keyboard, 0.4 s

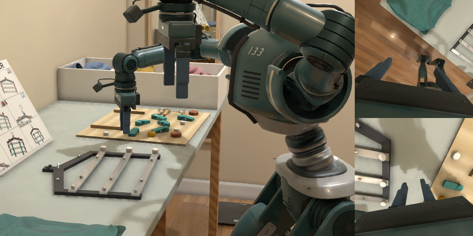R -157 492 1782, -1 100 0, -29 0 96, 34. L -1 210 1069, 0 100 0, -20 0 98, 110. Base. Camera 556, 0 25 97, 100 -2 0

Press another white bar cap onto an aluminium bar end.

R> d56 f2 w80
